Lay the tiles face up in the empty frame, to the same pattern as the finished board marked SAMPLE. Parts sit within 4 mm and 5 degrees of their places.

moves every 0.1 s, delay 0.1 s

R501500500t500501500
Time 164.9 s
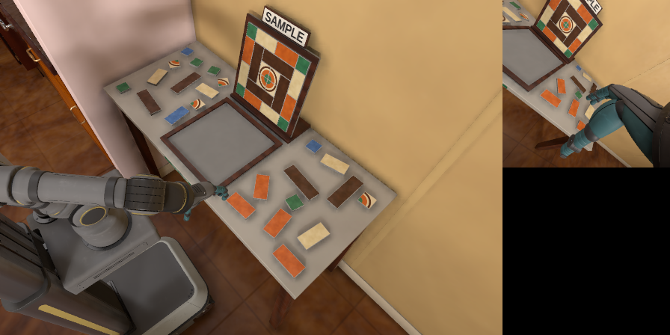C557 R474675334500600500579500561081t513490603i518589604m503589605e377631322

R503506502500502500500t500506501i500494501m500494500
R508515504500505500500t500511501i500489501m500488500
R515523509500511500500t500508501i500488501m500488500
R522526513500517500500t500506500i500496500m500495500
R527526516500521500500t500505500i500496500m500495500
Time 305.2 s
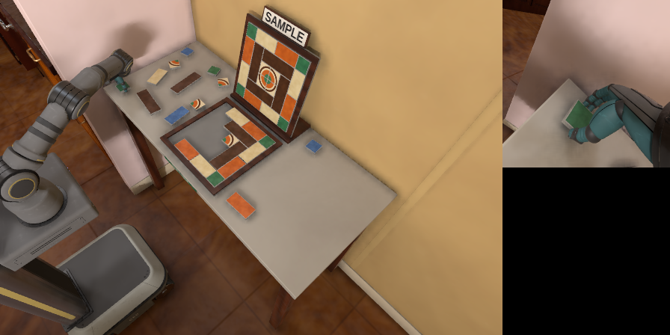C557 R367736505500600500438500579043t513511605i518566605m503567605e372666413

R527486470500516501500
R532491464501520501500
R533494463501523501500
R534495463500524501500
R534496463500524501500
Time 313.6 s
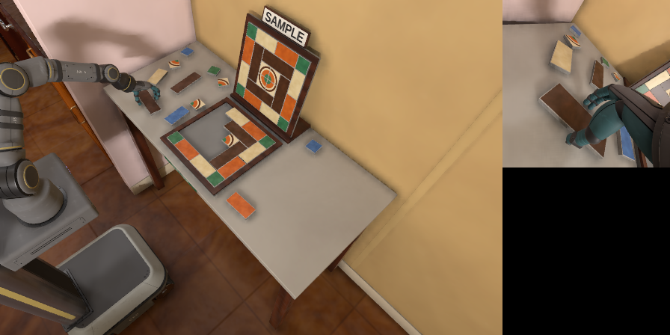C557 R396738486500600500582501557058t512504605i518575605m503574605e337651414

R501503499t500511500i500488500m500488500
Rt500511500i500489500m500489500
Rt500505500i500499500m500499500
Rt500503500i500499500
Rt501507499i500496499m500499499
Rt501510499i500493499m500497499
hold
R502494499t500511499i499492499m500495499
R503484498
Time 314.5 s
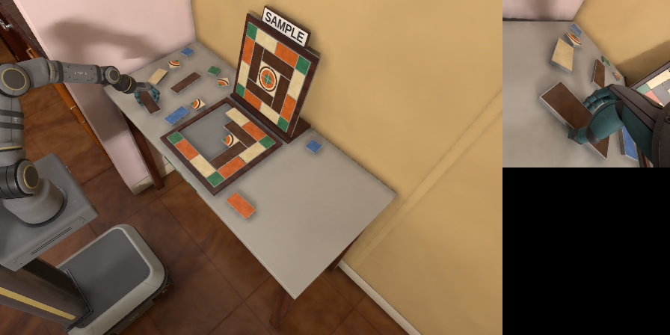C557 R396739486500600500582501557044t513510605i518566605m503567605e337652414

R511478490
R524479477499499501500i500492499
R538484464498498502500
R547488455497497504500
R550491452497497504500
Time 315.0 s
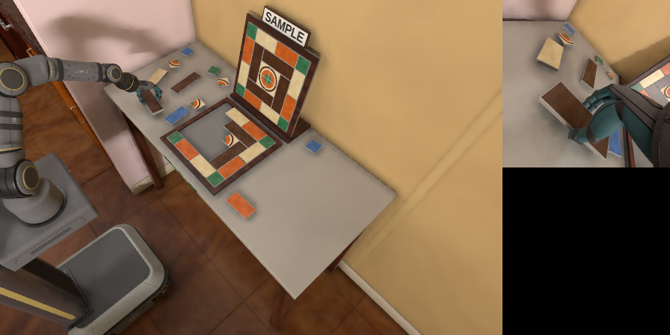C557 R405733478498600498582502558043t513510605i518566605m503566605e345645408

R551492450497497504500
R552494450497497504500
R552494449497496504500
R552495450497496504500
R552495449497496504500
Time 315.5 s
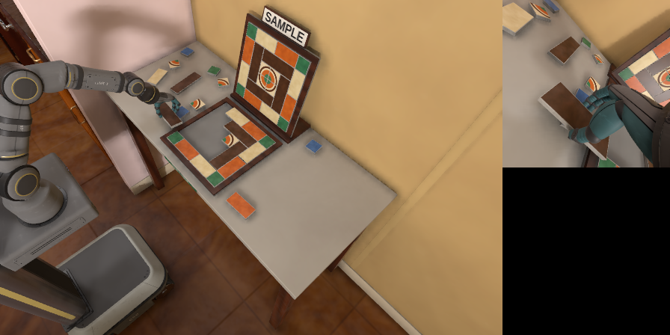C557 R426730458493600493578510561043t512510605i518566605m503566605e362641397

R552496450497497505500
R552497449497497505500
R550499451497497505500
R546499455497497504500
R539500462
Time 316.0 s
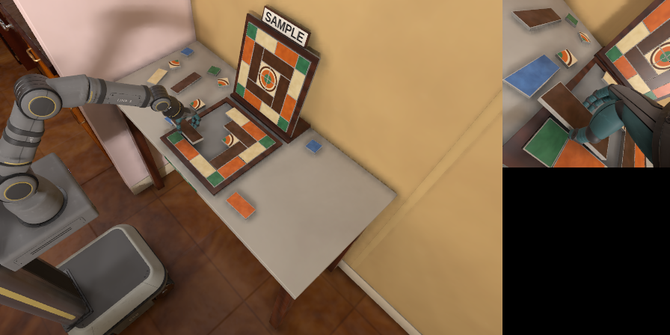C557 R447729438487598488574518565043t512510605i518566605m503566605e376644388

R530502471
R521502480
R511502489499500500500
hold
hold
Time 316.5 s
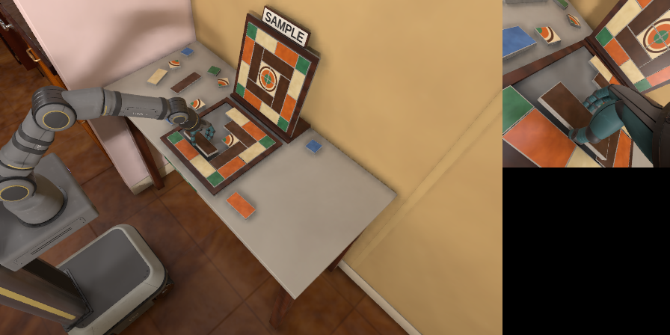C557 R457730428485598487573520565043t512510605i518566605m503566605e381647385

hold
R500503500
R500507500
R500511501
R500511500
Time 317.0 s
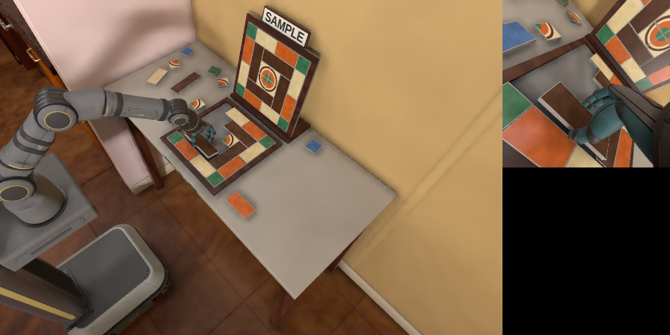C557 R457733428485598486573520565043t512510605i518566605m503566605e382648386

R500509500
R500506499
R501503499
R501501498t501509499i500494499m500497499
R501500498t500503500i500498500m500499500
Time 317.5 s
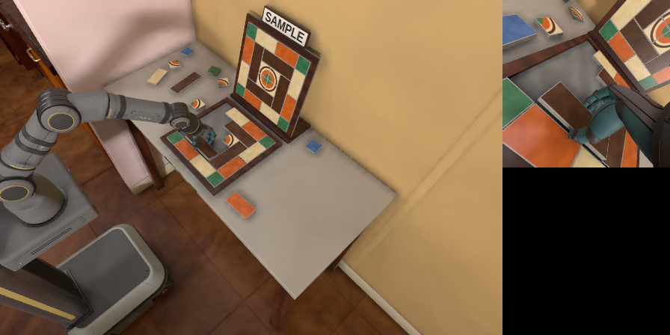C557 R457735428485598486573520565043t512510605i518566605m503566605e383649386

R499499498t500499500i500501500m500501500
R497499497t500499500i500501500
R496498496t500498500i500502500m500502500
R496499495t500497500i500504500m500504500
R496500496i500504500m500504500
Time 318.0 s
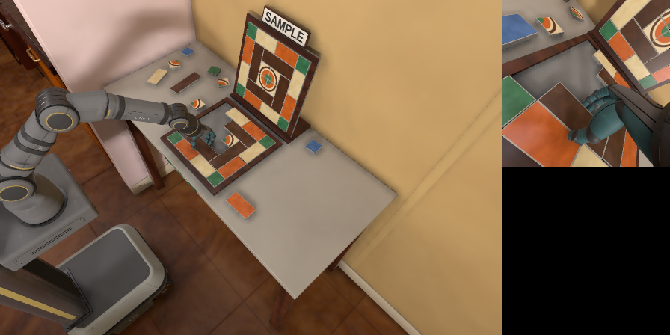C557 R456735426485598486573520565050t512508605i518570605m503570605e382648385

R497500497i500503500m500503500
Rm500502500
hold
R499500499
Rm500499500
Ri499498500
R500499500m500498500
R502498501
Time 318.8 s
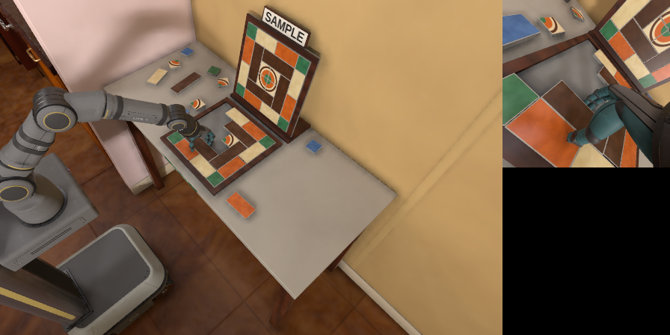C557 R455735426485598486573520565055t512506605i517573605m503573605e382647385

R502493503t500497500i500501500m500501500
R501485506i500502500
R498479517501500499500t500498500m500502500
R495479533502500497500
R492483549504500496500
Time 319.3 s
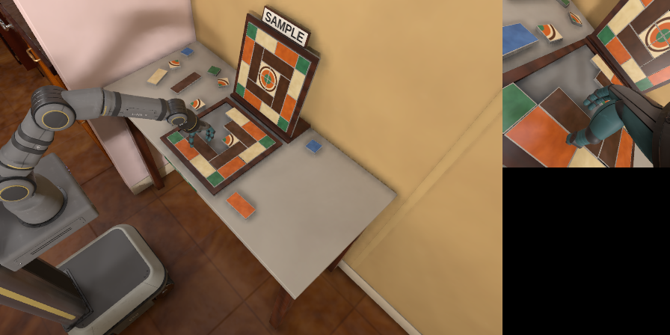C557 R455729433487598487573518565058t512504605i517575605m503575605e380647386

R491488560505500495500
R490493564505501495500
R489497566505501495500
R488500567505501495500
R489503567505500494500
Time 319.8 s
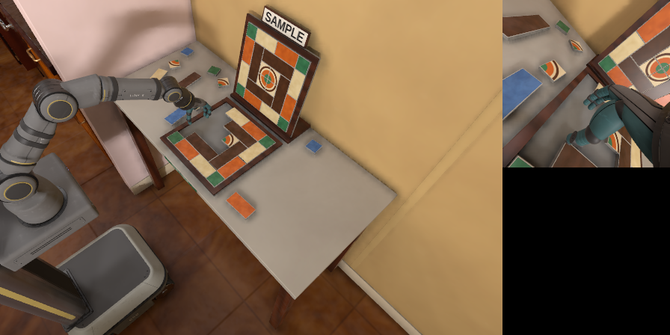C557 R451727457493599493575510565058t512504605i517575605m503575605e377651397

R489506564506500494500
R490508558505500495500
R492511547504501496500
R494513535
R497512522502500498500
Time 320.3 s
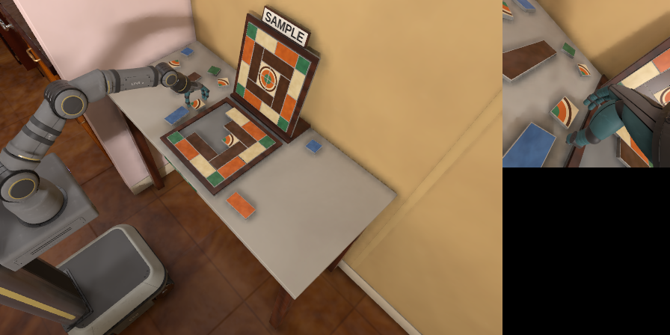C557 R447730479499600499576502565058t512504605i517575605m503575605e375663408

R498507511
hold
hold
hold
hold
R501506499
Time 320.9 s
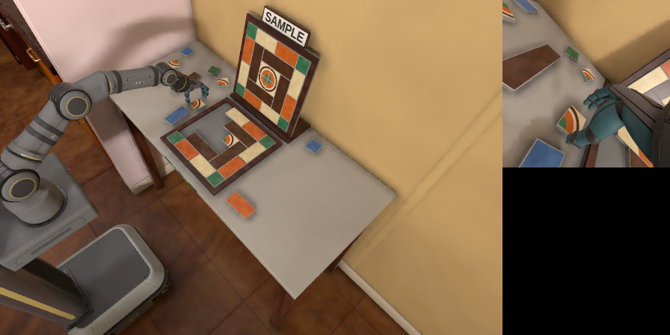C557 R447732482500600500576500565058t512504605i517575605m503575605e375665410

R502512499500501500500
R502515499
R501514500
R501511500
R500509500t500501500i500497500m500497500
